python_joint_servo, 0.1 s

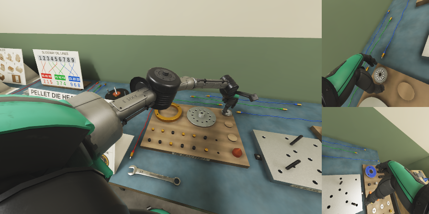R joints 112 43 -102 67 81 -66 36, 662 -299 300, 1 0 -100, 99 -17 1, 96, tips 15 -12 123, 21 106 124, 4 106 125, -13 107 122, -28 104 102. L joints 86 9 -105 39 81 -41 29, 706 75 61, 0 0 -100, -98 18 0, 70, tips 15 -4 124, 24 -89 126, 7 -90 126, -10 -40 66, -21 -39 60. Torso joints 332. Base. Head 38 39. Camera 88 53 518, 58 48 -65, 62 -79 -3
right.servo_j([1.959, 0.750, -1.780, 1.171, 1.419, -1.147, 0.635])
right.gripper.move(0.096)
right.move_thumb(0.015, -0.012, 0.123)
right.move_index(0.021, 0.106, 0.124)
right.move_middle(0.004, 0.106, 0.125)
right.move_ring(-0.013, 0.107, 0.122)
right.move_little(-0.028, 0.104, 0.102)
left.servo_j([1.509, 0.156, -1.840, 0.673, 1.421, -0.714, 0.501])
left.gripper.move(0.070)
left.move_thumb(0.015, -0.004, 0.124)
left.move_index(0.024, -0.089, 0.126)
left.move_middle(0.007, -0.090, 0.126)
left.move_ring(-0.010, -0.040, 0.066)
left.move_little(-0.021, -0.039, 0.060)
torso.move(0.332)
base.move(0.000, 0.000, 0.000)
head.move(0.665, 0.675)

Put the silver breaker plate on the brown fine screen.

right.servo_j([1.959, 0.749, -1.780, 1.170, 1.419, -1.147, 0.634])
left.servo_j([1.492, 0.145, -1.839, 0.653, 1.416, -0.701, 0.498])
left.gripper.move(0.066)
left.move_thumb(0.015, -0.007, 0.124)
left.move_index(0.024, -0.087, 0.126)
left.move_middle(0.007, -0.087, 0.126)
